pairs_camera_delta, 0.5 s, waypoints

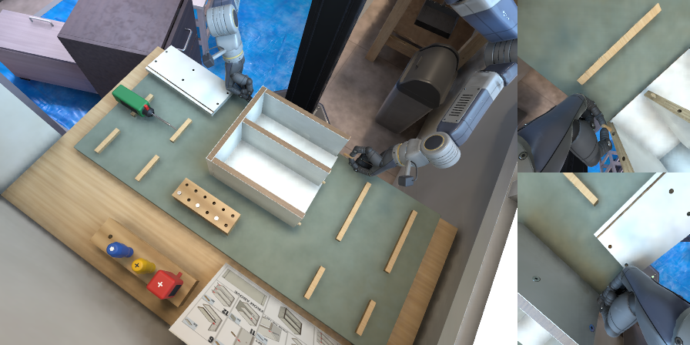R -18 -222 905, 69 63 35, -56 17 81, 0, tips 21 44 80, 17 46 124, 6 43 74, -10 40 67, -22 39 60. L 263 -51 868, -82 -38 43, -12 -62 -78, 0, tips 17 -35 106, 19 -54 108, 7 -45 64, -10 -42 57, -22 -42 52. Base. Camera 840, 7 -35 -93

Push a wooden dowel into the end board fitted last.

R: position x=+5 y=+5 z=+0 thumb thumb_x=+0 thumb_y=+0 thumb_z=+0 index index_x=-1 index_y=+1 index_z=+1 middle middle_x=+0 middle_y=+0 middle_z=+0 ring ring_x=+0 ring_y=+0 ring_z=+0 little little_x=+0 little_y=+0 little_z=+0 | L: position x=-7 y=-7 z=+1 rotation rx=+0.5 ry=-0.3 rz=+0.1 grip=+1 thumb thumb_x=+1 thumb_y=-3 thumb_z=-2 index index_x=+1 index_y=+4 index_z=-2 middle middle_x=+0 middle_y=+0 middle_z=+0 ring ring_x=+0 ring_y=+0 ring_z=+0 little little_x=+0 little_y=+0 little_z=+0 | base forward=+0 left=+0 turn_left=+0.0
